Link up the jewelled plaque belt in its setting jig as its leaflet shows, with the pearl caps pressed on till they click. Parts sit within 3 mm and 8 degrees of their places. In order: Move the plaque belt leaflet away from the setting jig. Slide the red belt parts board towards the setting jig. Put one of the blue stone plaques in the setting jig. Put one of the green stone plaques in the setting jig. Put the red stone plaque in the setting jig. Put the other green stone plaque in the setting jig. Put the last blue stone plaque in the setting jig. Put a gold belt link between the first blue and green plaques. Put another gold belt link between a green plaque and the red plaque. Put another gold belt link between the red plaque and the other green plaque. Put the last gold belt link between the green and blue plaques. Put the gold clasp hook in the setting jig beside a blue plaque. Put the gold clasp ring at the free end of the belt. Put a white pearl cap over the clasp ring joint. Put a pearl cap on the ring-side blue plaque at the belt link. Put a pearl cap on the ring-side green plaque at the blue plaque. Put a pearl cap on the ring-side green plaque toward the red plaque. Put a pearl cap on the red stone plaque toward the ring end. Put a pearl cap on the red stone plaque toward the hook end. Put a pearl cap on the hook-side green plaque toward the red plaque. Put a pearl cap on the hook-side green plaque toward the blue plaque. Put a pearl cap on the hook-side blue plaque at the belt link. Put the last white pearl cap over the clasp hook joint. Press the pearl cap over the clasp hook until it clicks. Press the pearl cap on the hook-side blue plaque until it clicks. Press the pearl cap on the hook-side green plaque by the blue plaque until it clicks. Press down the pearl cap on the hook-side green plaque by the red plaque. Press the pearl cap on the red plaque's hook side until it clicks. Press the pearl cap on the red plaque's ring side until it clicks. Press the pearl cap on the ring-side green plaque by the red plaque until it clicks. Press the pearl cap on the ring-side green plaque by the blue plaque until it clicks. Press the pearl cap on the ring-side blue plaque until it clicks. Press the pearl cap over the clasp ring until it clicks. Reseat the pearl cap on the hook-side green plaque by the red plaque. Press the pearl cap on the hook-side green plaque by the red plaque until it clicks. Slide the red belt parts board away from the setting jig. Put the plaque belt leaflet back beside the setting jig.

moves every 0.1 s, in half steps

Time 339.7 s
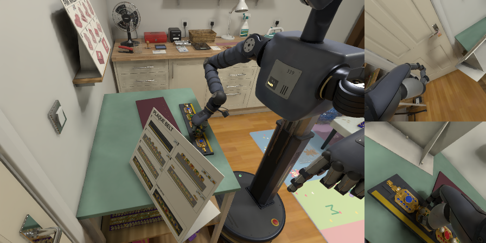C538 R527673441500600500407500463011t515528625i515565625m507543566r490540559l478541553e547612531 L568578303500600500593500537000t533422594i528390622m505460564r490462559l478463555e663563294

Rm500500507
R500490500r500500502l500500503
R500472500m499501504r500500502l500500502
R500462500r500500502
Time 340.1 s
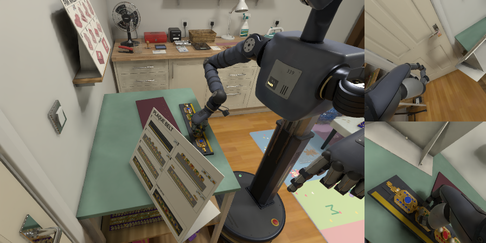C538 R527670441500600500407500463011t515528625i515565625m507543573r490540563l478540558e547611531 L568578303500600500593500537000t533422594i528390622m505460564r490462559l478463555e663563294

R500462500r500500502
R500472500r500500502
Rr500500502l501499501
hold
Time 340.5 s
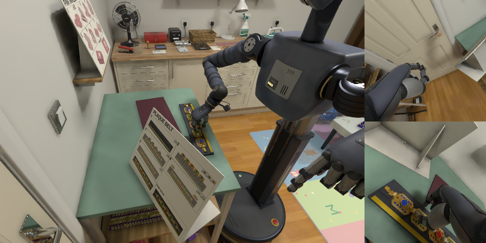C538 R527664441500600500407500463011t515528625i515565625m506543574r490540565l478539559e546610532 L568578303500600500593500537000t533422594i528390621m505460564r490462559l478463555e663563294

hold
Rt504502500i500504501m500500501
Rt528514497i499523500m500500514r500499507l500500501
Rt546533485i503551492m498529546r498507532l499500513
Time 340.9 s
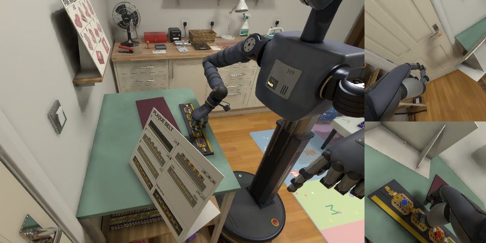C538 R527664441500600500407500463011t532534624i515579626m506542583r490539570l479538561e546610532 L568578303500600500593500537000t533422594i528390622m505460564r490462559l478463555e663563294

Rt546550468i508565477m497582544r494547553l492522540
Rt521557457i511553472m496602515r490592533l483564537
Rt496547462i509529479m501578486r490594500l479578513
Rt488528476i505511490r499556483l484560488
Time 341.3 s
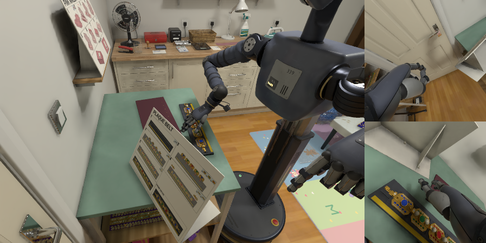C538 R527665441500600500407500463031t564597578i526642599m503645610r479632609l460606599e546610532 L568578303500600500593500537000t533422594i528390622m505460564r490462559l478463555e663563294

Rt494510491i502501499m502507494
Rt499496506i502493507m500480511r503493505l499505495
Rt493488515i502486513m500424515r505445517l504478513
Rt484482518i502475518m501397477r508405490l514435509
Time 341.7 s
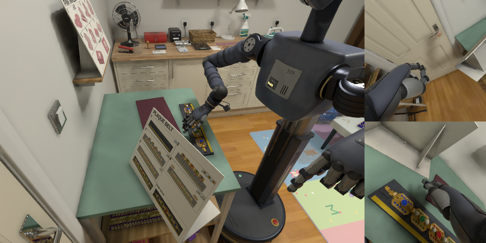C538 R527665441500600500407500463005t556595585i528633608m504598626r484605620l460606598e546610532 L568578303500600500593500537000t533422594i528390621m505460564r490462559l478463555e663563294

Rt476482514m501420443r507413452l520422475
Rt480489506i501486508r505454443l515444456
Rt489496500i500492504l508483460
Rt495498500i500494503m500501493r500500490l503500482
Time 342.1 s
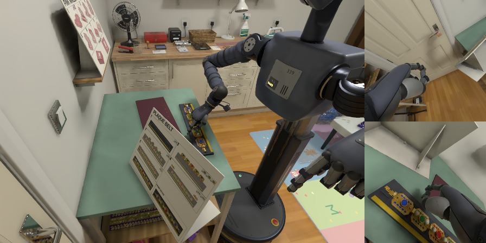C538 R527665441500600500407500463000t533581594i529614619m505540566r490537565l477537562e546610532 L568578303500600500593500537000t533422594i528390622m505460564r490462559l478463555e663563294

Rt500497501m500500497r500501494l501501493
R494500499498496500500
R483500498497488503500t500497501r500501497
R470500494495480507500r500500499
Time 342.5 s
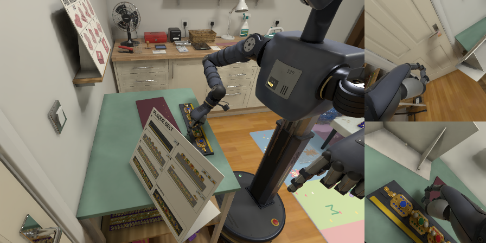C538 R524665441498600499409498458000t533578595i529610621m505540564r490538559l478538555e545608533 L568578303500600500593500537000t533422594i528390621m505460564r490462559l478463555e663563294

R461502492494474510500
R455502492494470510500
R451502490494468510500
R450506489492470510500
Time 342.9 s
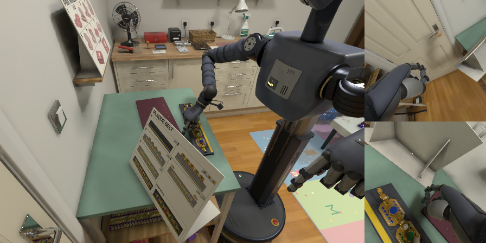C538 R514665439492599494421490439000t532578595i529610621m505540563r490537559l478538555e544602535 L568578303500600500593500537000t533422594i528390622m505460564r490462559l478463555e663563294

R454510486492474508500e488482503
R458514485495482505500
R462518484497490505500
R474518485
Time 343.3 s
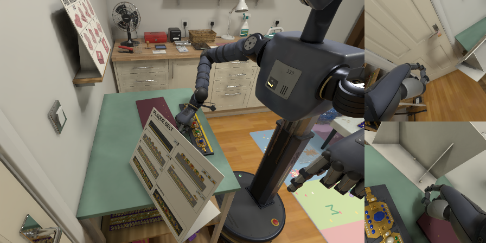C538 R505669435489599490429485431000t532578595i529610621m505540563r490537559l478538555e542601534 L568578303500600500593500537000t533422594i528390622m505460564r490462559l478463555e663563294

R488508492500500500500
hold
hold
hold
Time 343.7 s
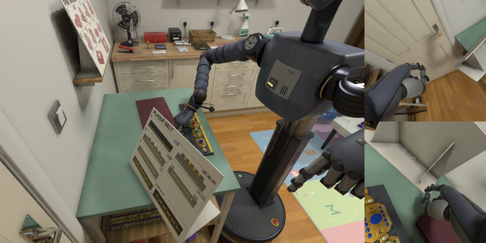C538 R505669435489599490429485431000t532578595i529610621m505540563r490537559l478538555e541602533 L568578303500600500593500537000t533422594i528390621m505460564r490462559l478463555e663563294

R485510481
R469520462
R458526450
R454526451
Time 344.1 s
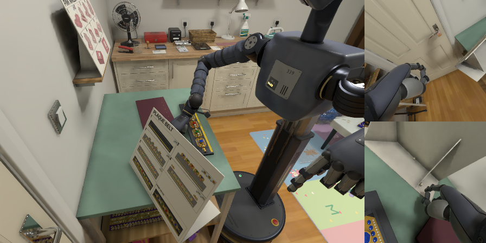C538 R498673427489599490429485431000t532578595i529610621m505540563r490537559l478538555e538608527 L568578303500600500593500537000t533422594i528390621m505460564r490462559l478463555e663563294

R460522460
R467516472
R475514481
R479514486
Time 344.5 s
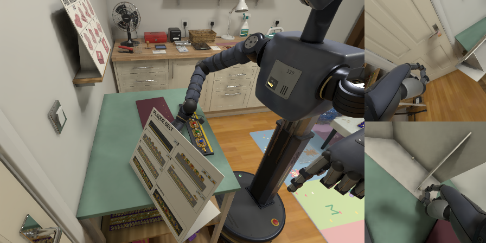C538 R491677421489599490429485431000t532578595i529610621m505540563r490537559l478538555e534612519 L568578303500600500593500537000t533422594i528390622m505460564r490462559l478463555e663563294

R483516487
R485516487
R487514487e492504483
R491510488e492502483
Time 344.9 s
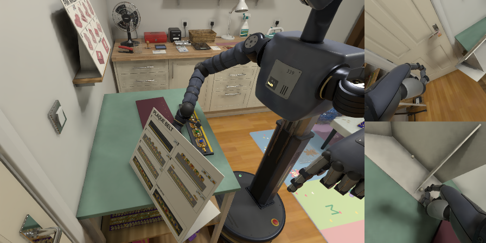C538 R488680418489599490429485431000t532578595i529610621m505540563r490537559l478538555e533614515 L568578303500600500593500537000t533422594i528390621m505460564r490462559l478463555e663563294

R499504486
R507502486
R511500487
R512500489
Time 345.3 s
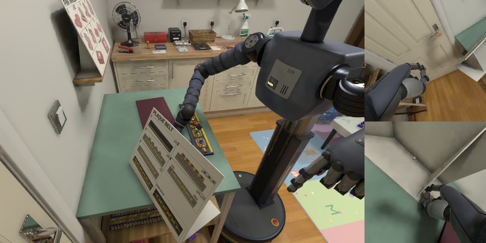C538 R489681415489599490429485431000t532578595i529610621m505540563r490537559l478538555e532615513 L568578303500600500593500537000t533422594i528390621m505460564r490462559l478463555e663562294

R512500497
R513500505
R512500510
R515500511
